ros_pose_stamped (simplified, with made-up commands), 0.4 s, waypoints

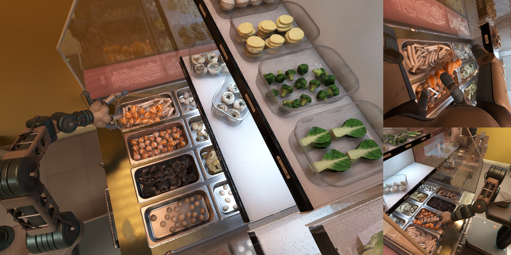R 483 526 -26, 72 34 -61, 56 -79 22, 99, tips 0 -126 136, 83 0 161, 0 -8 142, -86 0 160. Camera 561 -25 879, 20 38 -91, 94 -33 7
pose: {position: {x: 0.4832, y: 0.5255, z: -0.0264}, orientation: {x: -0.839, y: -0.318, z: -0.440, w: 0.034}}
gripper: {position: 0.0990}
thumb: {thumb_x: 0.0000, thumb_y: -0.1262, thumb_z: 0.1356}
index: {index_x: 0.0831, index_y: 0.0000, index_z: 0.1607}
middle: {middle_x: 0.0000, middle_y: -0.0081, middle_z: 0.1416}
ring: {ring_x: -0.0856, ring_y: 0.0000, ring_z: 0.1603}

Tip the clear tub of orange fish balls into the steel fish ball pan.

pose: {position: {x: 0.4927, y: 0.5240, z: -0.0252}, orientation: {x: -0.858, y: -0.214, z: -0.459, w: 0.090}}
gripper: {position: 0.0837}
thumb: {thumb_x: 0.0000, thumb_y: -0.1258, thumb_z: 0.1351}
index: {index_x: 0.0685, index_y: 0.0000, index_z: 0.1642}
middle: {middle_x: 0.0000, middle_y: -0.0170, middle_z: 0.1329}
ring: {ring_x: -0.0681, ring_y: 0.0000, ring_z: 0.1643}
